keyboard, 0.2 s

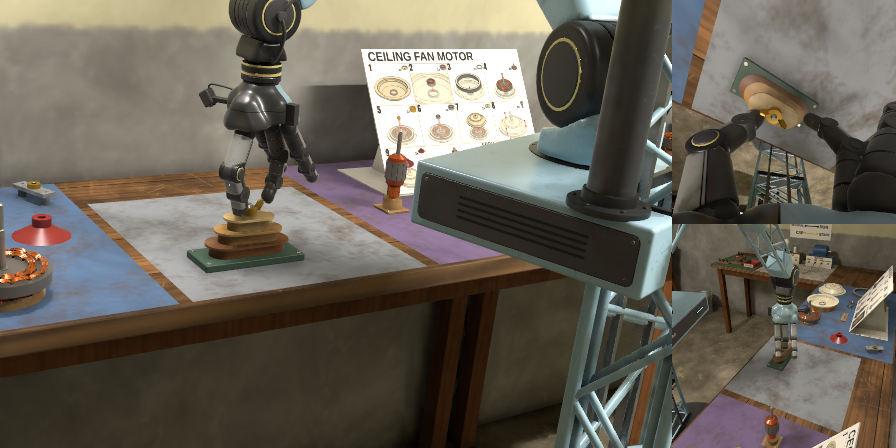R -83 438 1400, 2 100 1, 47 -2 88, 54, tips 0 -39 176, 30 125 157, 0 38 178, -30 122 159. Camera 540, 3 32 95, 100 -10 0

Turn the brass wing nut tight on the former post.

> a8 w17 z3 thumb 0 -1 0
